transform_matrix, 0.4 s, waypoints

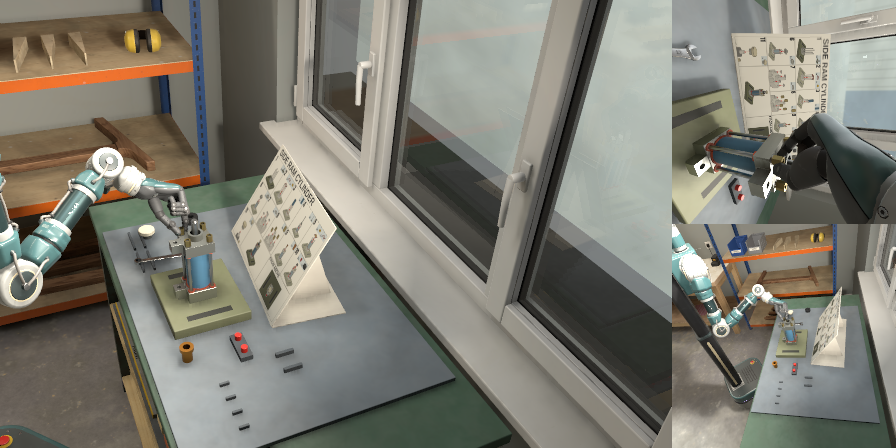R 384 -385 1001, -23 -64 -73, 94 -35 1, 0, tips 14 35 125, 17 56 124, 7 45 63, -10 42 56, -22 41 51. Base. Camera -696 -1204 1920, 77 31 -56, 40 -91 6
matrix: 0.258 0.938 -0.231 0.384 0.686 -0.346 -0.640 -0.385 -0.680 0.007 -0.733 1.001; gripper: 0.000; thumb: 0.014 0.035 0.125; index: 0.017 0.056 0.124; middle: 0.007 0.045 0.063; ring: -0.010 0.042 0.056; little: -0.022 0.041 0.051
base: 0.000 0.000 0.000

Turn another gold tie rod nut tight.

matrix: 0.419 0.825 -0.379 0.387 0.605 -0.565 -0.561 -0.385 -0.677 0.006 -0.736 1.002; thumb: 0.023 0.078 0.099; index: 0.024 0.020 0.102; ring: -0.010 0.043 0.056; little: -0.021 0.041 0.051
